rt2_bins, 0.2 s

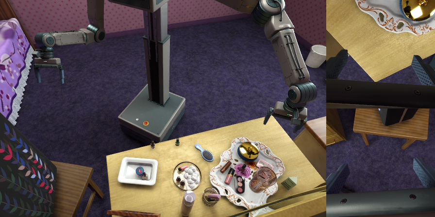R 585 -244 942, 48 20 -85, 51 -86 8, 110. L 283 877 929, -3 5 -100, 9 -99 -6, 110. Camera 972 683 1655, -55 -32 -77, -50 87 -1

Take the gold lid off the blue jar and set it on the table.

0 128 128 128 128 128 128 0 129 125 121 140 129 148 0
